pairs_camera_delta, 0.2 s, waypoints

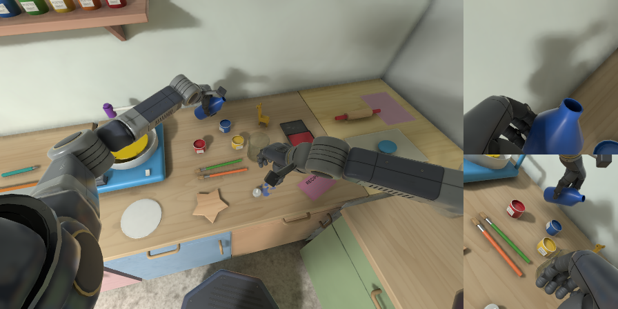R 113 53 613, -1 59 81, -48 -71 51, 56, tips 15 12 124, 21 82 125, 4 82 125, -12 83 122, -28 85 109. L -92 -190 823, 11 46 88, -6 89 -46, 48, tips 15 -16 124, 21 -79 125, 3 -79 125, -13 -75 121, -27 -72 109. Camera 671, 0 -59 -80

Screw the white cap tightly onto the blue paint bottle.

R: position x=-19 y=+19 z=+23 rotation rx=-0.1 ry=-4.2 rz=-6.0 thumb thumb_x=+0 thumb_y=+0 thumb_z=+0 index index_x=+0 index_y=-1 index_z=+0 middle middle_x=+0 middle_y=+0 middle_z=+0 ring ring_x=+0 ring_y=+0 ring_z=+0 little little_x=+0 little_y=+1 little_z=+0 | L: position x=-7 y=+11 z=+22 rotation rx=-0.1 ry=-3.3 rz=+3.0 grip=-15 thumb thumb_x=+3 thumb_y=-36 thumb_z=-11 index index_x=+0 index_y=+21 index_z=-4 middle middle_x=+0 middle_y=+13 middle_z=-3 ring ring_x=+0 ring_y=+3 ring_z=-1 little little_x=+0 little_y=+0 little_z=+0
